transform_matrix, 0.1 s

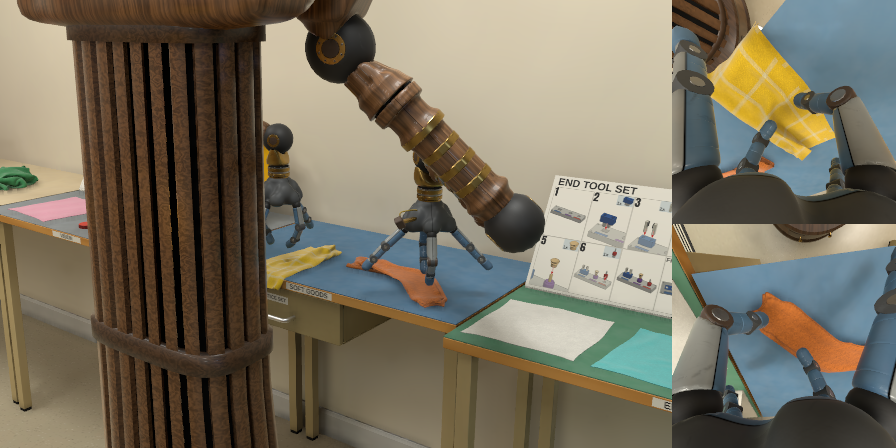R 482 -203 204, 0 0 -100, 79 62 0, 66, tips 0 -43 178, 146 0 158, 0 43 179, -146 0 158. L 489 268 201, 0 0 -100, -5 100 0, 43, tips 0 32 179, 133 0 169, 0 -30 178, -140 0 162. Base. Camera -1061 -1095 795, 77 58 -26, 60 -80 0
right matrix: -0.616 0.788 -0.003 0.482 0.788 0.616 0.000 -0.203 0.002 -0.003 -1.000 0.204; gripper: 0.066; thumb: 0.000 -0.043 0.178; index: 0.146 0.000 0.158; middle: 0.000 0.043 0.179; ring: -0.146 0.000 0.158
left matrix: -0.998 -0.055 0.005 0.489 -0.055 0.998 0.001 0.268 -0.005 0.000 -1.000 0.201; gripper: 0.043; thumb: 0.000 0.032 0.179; index: 0.133 0.000 0.169; middle: 0.000 -0.030 0.178; ring: -0.140 0.000 0.162
base: 0.000 0.000 0.000

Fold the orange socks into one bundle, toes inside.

right matrix: -0.616 0.788 -0.004 0.483 0.788 0.616 0.001 -0.203 0.003 -0.003 -1.000 0.204; thumb: 0.000 -0.044 0.178; ring: -0.146 0.000 0.157
left matrix: -0.999 -0.054 0.001 0.523 -0.054 0.999 0.002 0.254 -0.001 0.002 -1.000 0.230; gripper: 0.066; thumb: 0.000 0.042 0.179; index: 0.143 0.000 0.160; middle: 0.000 -0.043 0.178; ring: -0.146 0.000 0.157
